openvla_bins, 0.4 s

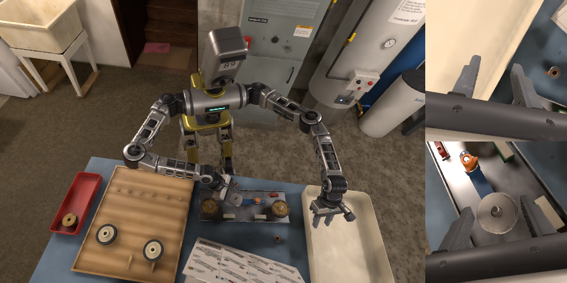R 106 258 981, 63 61 48, -33 77 -54, 64. L 436 330 877, 2 85 53, -98 12 -14, 42. Base. Camera 1014, 5 -55 -83

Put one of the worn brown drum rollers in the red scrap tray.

129 121 118 128 128 128 148 128 128 128 128 128 128 97 128 128 128
